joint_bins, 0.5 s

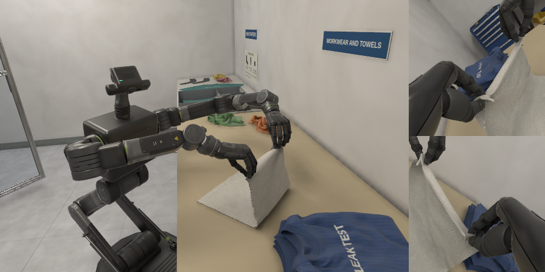R joints 121 27 -100 87 69 -39 45, 663 5 1005, 35 22 -91, 77 50 41, 0, tips 14 38 124, 21 52 126, 4 52 126, -12 47 122, -28 49 109. L joints 112 49 -86 71 126 -50 -38, 673 220 1019, 27 -32 -91, -57 70 -42, 0, tips 14 -39 123, 22 -54 126, 7 -54 127, -13 -48 121, -28 -49 109. Torso joints 165. Base. Camera 1021 -703 1458, -55 74 -37, 82 58 -6

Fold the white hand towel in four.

126 129 124 149 128 113 138 0 128 128 128 128 128 128 128 128 128 128 128 128 128 128 128 123 145 121 156 126 123 121 0 128 128 128 128 128 128 128 128 128 128 128 128 128 128 128 130 128 128 128
